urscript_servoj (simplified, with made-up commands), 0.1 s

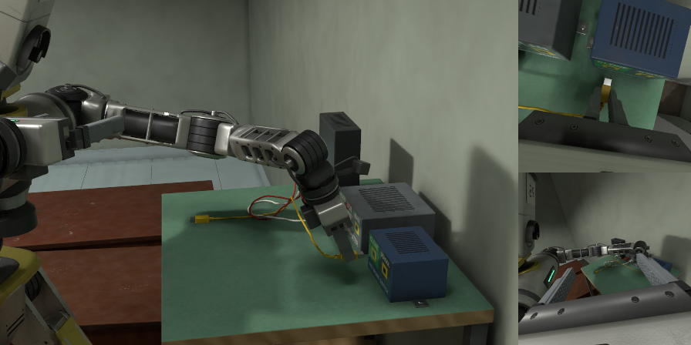R joints 30 52 27 126 -49 77 -19, 301 -209 1231, 23 97 -7, 97 -23 8, 110. L joints 79 11 -70 59 -129 89 62, 631 100 915, 35 12 -93, 34 -94 0, 14. Torso joints 368. Base. Camera 701 -957 1462, -20 92 -35, 98 20 -2
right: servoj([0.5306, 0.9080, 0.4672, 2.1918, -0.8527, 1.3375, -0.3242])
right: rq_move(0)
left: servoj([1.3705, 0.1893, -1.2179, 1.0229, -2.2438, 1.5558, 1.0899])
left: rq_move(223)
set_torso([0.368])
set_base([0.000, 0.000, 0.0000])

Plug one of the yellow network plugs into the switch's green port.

left: servoj([1.3855, 0.1644, -1.2181, 0.9455, -2.2430, 1.5255, 1.0496])
left: rq_move(255)
set_base([0.000, 0.000, -0.0001])
